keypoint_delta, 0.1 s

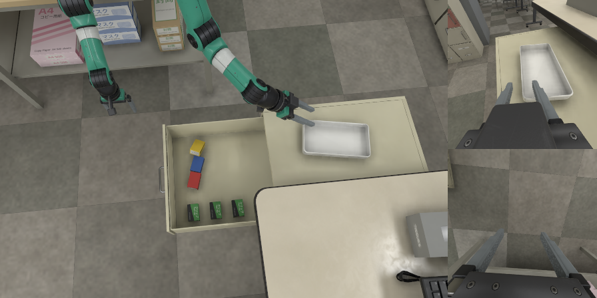R -411 1178 573, 0 100 0, -100 0 -9, 80. L 283 989 458, 82 57 -7, -8 -1 -100, 43. Base. Camera 1670, -1 94 33, 100 1 0

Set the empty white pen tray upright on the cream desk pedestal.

R500500500500500500500500500 L465467501498501467502499541
